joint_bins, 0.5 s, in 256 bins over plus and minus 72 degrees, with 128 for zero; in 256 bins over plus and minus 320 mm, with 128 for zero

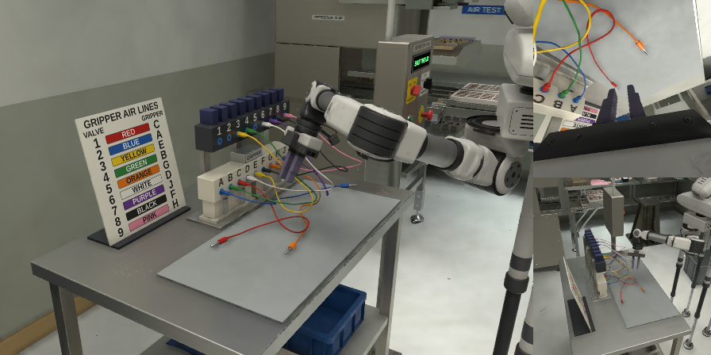R joints -53 110 83 117 -88 -96 -113, 720 8 186, 29 31 -90, -76 65 -2, 20. Torso joints 685. Base. Camera 346 1189 652, 32 -88 -35, -94 -34 0

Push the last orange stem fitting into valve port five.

127 115 151 131 137 128 81 38 129 128 128 128
